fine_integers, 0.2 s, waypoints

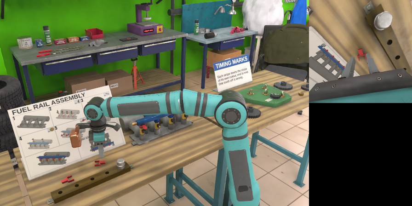R 566 445 65, 0 0 -100, -89 46 0, 33. Base. Camera -399 882 816, 71 -55 -44, -62 -78 -2
56612,44482,6476,16264,-26836,1,3342,0,0,0

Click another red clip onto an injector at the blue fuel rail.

56615,44469,6121,16321,-26822,-15,3342,-6,0,0
